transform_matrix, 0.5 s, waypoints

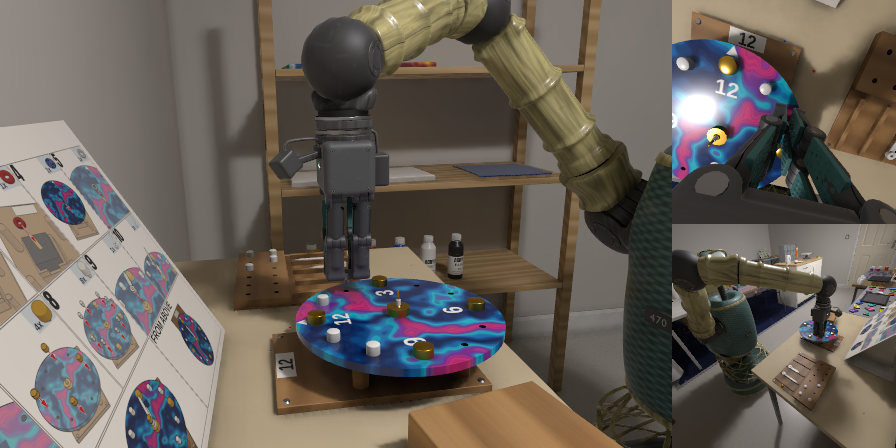R 744 55 91, -1 -1 -100, -9 -100 1, 7. Camera 889 598 284, -23 -94 -25, -97 24 -2
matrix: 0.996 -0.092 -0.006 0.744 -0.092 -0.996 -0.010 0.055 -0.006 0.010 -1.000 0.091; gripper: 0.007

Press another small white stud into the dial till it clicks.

matrix: 0.996 -0.092 -0.007 0.745 -0.092 -0.996 -0.006 0.054 -0.006 0.007 -1.000 0.084; gripper: 0.006
